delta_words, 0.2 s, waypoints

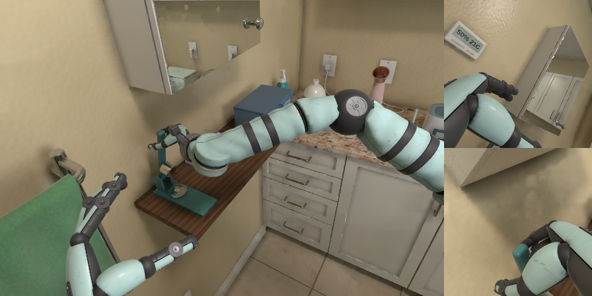R -204 382 605, -94 28 19, 19 -3 98, 26, tips 13 13 105, 13 67 105, 5 37 62. L -93 214 200, 59 -4 81, 75 41 -52, 81, tips 13 10 103, 18 -89 104, 3 -89 105. Camera 586, -5 57 82, 100 10 0

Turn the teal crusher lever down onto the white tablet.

R right 21 down 7 near 17 tipnear 2 cw 7 tipright 5 close 1t500500500i500498501m499500500 L right 1 near 1 tipaway 0
